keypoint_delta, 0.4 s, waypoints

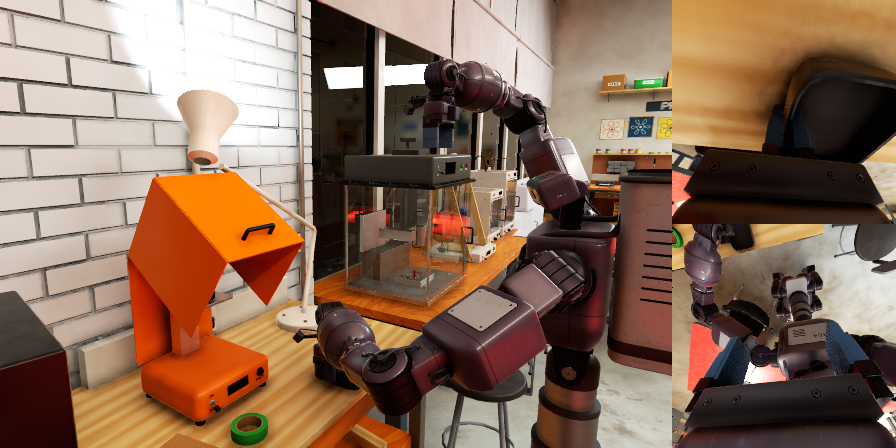R 272 -10 1160, 0 100 0, 57 0 82, 94. L -15 611 1077, 0 100 1, 58 0 81, 7. Camera 632, 0 17 98, 100 0 0

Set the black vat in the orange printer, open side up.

L499491500496500493504500504
